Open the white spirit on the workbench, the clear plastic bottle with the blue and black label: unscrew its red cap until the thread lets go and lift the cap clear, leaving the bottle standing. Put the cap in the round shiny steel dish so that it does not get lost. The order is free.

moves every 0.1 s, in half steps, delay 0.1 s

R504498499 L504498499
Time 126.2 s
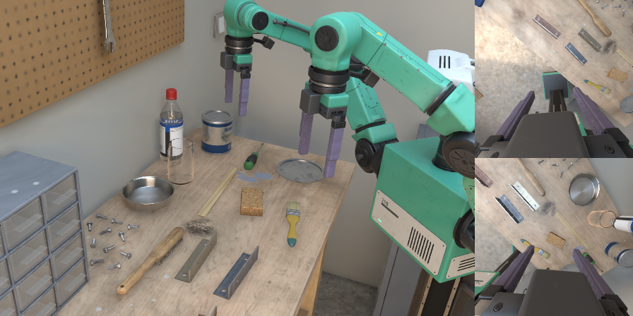C528 R506619538500600500461500592080e573587553 L543607447500600500461500592080e605583426

R500502506500502504500 L504498499500514500500
R494510517501506508500e502516527 L504500499500536500500e498502501
R485520534501510515500e507528542 L504500499500560500500e501500502
R478528549500516523500 L503498501500580500500e499500503
R473534559500518528500 L503498501500590500500e498502501
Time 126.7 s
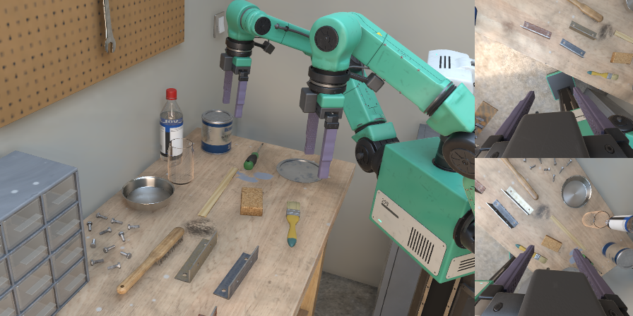C528 R503623544492600501466497594080e574590558 L543607447500600500494500600080e605583426

R472536562500520528500 L504500500500594500500e498502501
R470536563501520530500 L505500496500596500500e501502502
R470534563501520530500 L503498497502594499500e500502504
R470534563502520529500 L504498499502594499500e499500503
R470534563502520529500 L504500499501594502500e499500503
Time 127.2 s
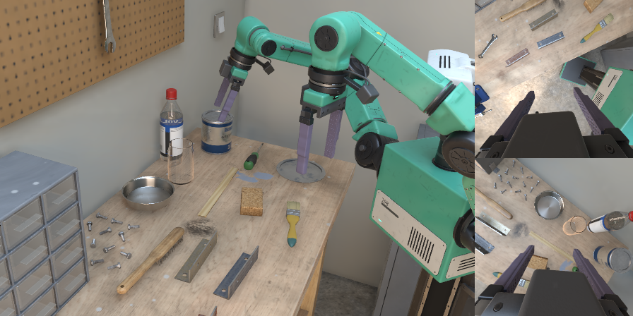C528 R494633561466594504486491599080e583601572 L543607447501600500573499568080e604583426

R472534562501520530500 L504500499501596502500e500502504
R473534564501520530500 L504498499500596500500e498500505
R474532566502520529500 L504498499500594500500e497500503
R474532566502520529500 L504500499500594500500e499500503
R472532568501522530500 L503500497501594502500e499500503
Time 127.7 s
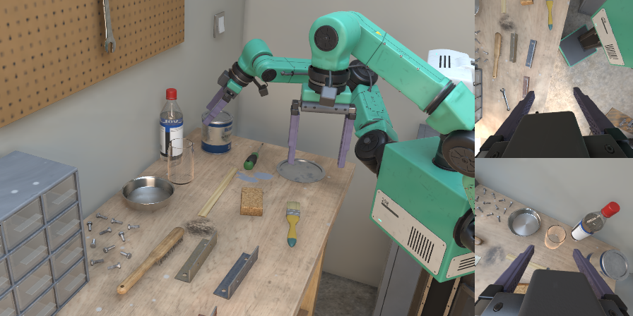C528 R485643578443581513507490599080e592609579 L543607447501600500599499485080e605582427

R472532568501522530500 L504498499501594502500e500500504
R475530569502520529500 L504498499500570500500
R475530569502520529500 L502500499500532500500
R476528567501520530500 L502500499
R478526562502520527500
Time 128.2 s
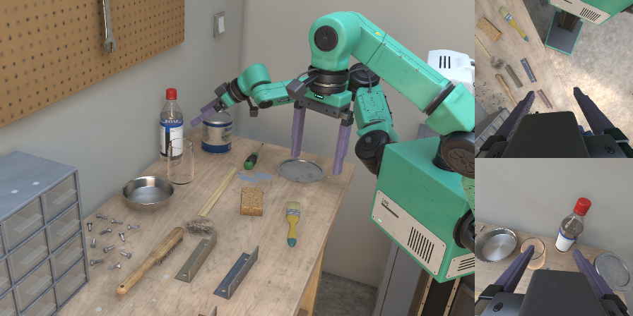C528 R477653597427564525528494596080e596611580 L543607447501600500574499433080e604583427

R483522551502516523500
R488516541501512519500
R493510526501508513500
R497504516501506508500
hold
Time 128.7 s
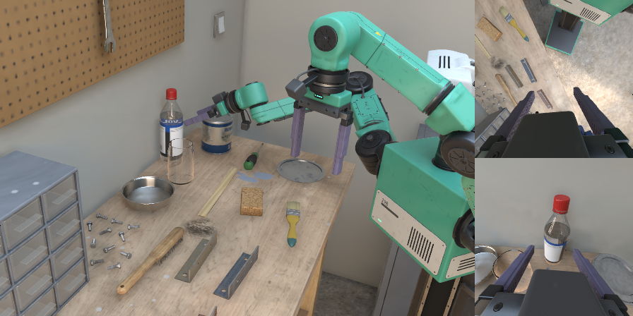C528 R473658607421551534539500592080e594618582 L543607447501600500574499433080e604583427

hold
R503496501
hold
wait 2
L506498498
R506494498 L507498497
